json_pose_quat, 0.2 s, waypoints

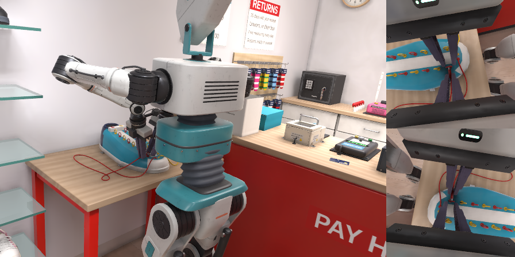R 357 -37 845, 12 28 -95, 98 10 16, 20. L 352 15 842, 18 -29 -94, -98 -10 -16, 7. Base. Camera -769 788 1357, 70 -67 -26, -67 -74 10
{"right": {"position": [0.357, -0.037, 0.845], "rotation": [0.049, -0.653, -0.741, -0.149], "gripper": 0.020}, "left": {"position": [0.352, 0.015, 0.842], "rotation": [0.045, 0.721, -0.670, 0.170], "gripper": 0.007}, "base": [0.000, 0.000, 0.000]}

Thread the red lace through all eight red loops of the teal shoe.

{"right": {"position": [0.357, -0.038, 0.845], "rotation": [0.049, -0.653, -0.741, -0.148]}, "left": {"position": [0.352, 0.010, 0.843], "gripper": 0.000}}
